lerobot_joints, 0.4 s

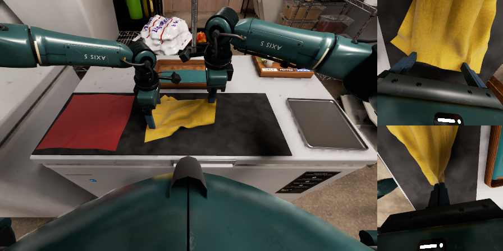R joints 86 23 -85 88 -94 93 155, 492 -74 933, 1 0 -100, 100 -2 1, 2. L joints 99 26 -116 88 -80 68 146, 497 119 860, -1 0 -100, -100 4 1, 110. Torso joints 367. Base. Head 0 52. Camera 104 0 1288, 61 0 -79, 0 -100 0
{"right_j1.pos": 86.3, "right_j2.pos": 23.5, "right_j3.pos": -85.1, "right_j4.pos": 87.8, "right_j5.pos": -94.0, "right_j6.pos": 93.3, "right_j7.pos": 155.1, "right_grip.pos": 2, "left_j1.pos": 98.6, "left_j2.pos": 25.8, "left_j3.pos": -116.1, "left_j4.pos": 87.8, "left_j5.pos": -80.2, "left_j6.pos": 68.3, "left_j7.pos": 145.8, "left_grip.pos": 100, "t1.pos": 366.8, "forward.pos": 0.0, "left.pos": 0.0, "turn_left.pos": 0.0, "pan.pos": -0.1, "tilt.pos": 52.1}

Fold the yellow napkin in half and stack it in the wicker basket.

{"right_j1.pos": 86.3, "right_j2.pos": 23.5, "right_j3.pos": -85.1, "right_j4.pos": 87.8, "right_j5.pos": -94.0, "right_j6.pos": 93.3, "right_j7.pos": 155.1, "right_grip.pos": 0, "left_j1.pos": 100.1, "left_j2.pos": 25.6, "left_j3.pos": -115.1, "left_j4.pos": 87.3, "left_j5.pos": -78.8, "left_j6.pos": 70.8, "left_j7.pos": 144.8, "left_grip.pos": 100, "t1.pos": 367.0, "forward.pos": 0.0, "left.pos": 0.0, "turn_left.pos": 0.0, "pan.pos": 0.0, "tilt.pos": 52.1}
